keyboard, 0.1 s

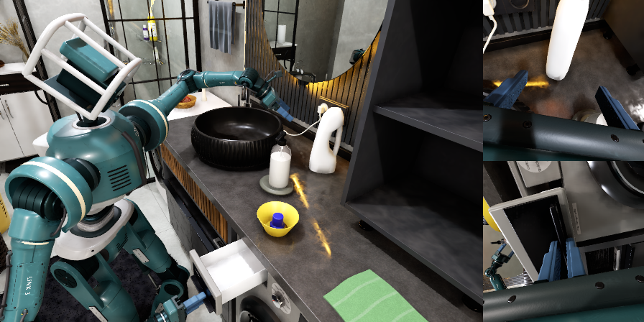R -117 875 593, 79 1 61, 0 100 0, 11. L 192 425 1101, 76 64 -2, -2 0 -100, 102. Camera 1621, 1 51 86, 100 -1 0

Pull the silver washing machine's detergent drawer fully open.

R> z19
